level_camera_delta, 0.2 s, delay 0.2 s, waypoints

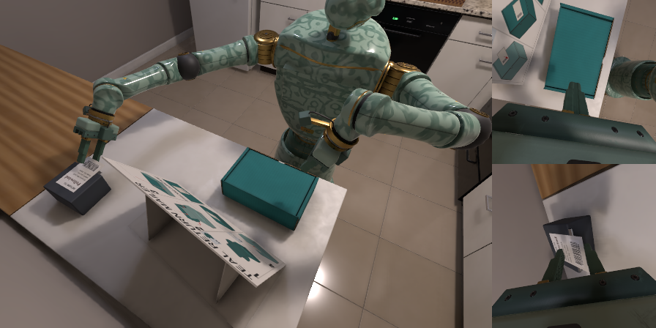R -477 577 506, -35 70 -62, 32 71 62, 38. L 159 481 402, -32 94 15, 50 3 87, 0. Base. Camera 1469, 1 76 65, 100 -1 0

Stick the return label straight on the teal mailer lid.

R502497504500500499500 L500500500500500501500 B500500500
